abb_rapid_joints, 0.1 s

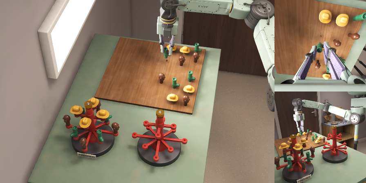R joints 67 106 -81 89 -74 99 99, 729 -189 100, 1 0 -100, -96 -26 0, 21. Torso joints 618. Base. Camera 300 1208 1320, 26 -65 -71, -93 -36 -2
MoveAbsJ [67.3,105.7,-80.7,89.3,-74.4,98.9,99.3], vmax, fine, tool0;
g_MoveTo 20.9;
Set_torso [617.7];
Set_base [0.0,0.0,0.0];

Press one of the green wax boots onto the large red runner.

MoveAbsJ [64.5,106.4,-77.7,93.3,-72.7,100.6,87.8], vmax, fine, tool0;
g_MoveTo 0.3;
Set_base [0.0,-0.1,0.0];
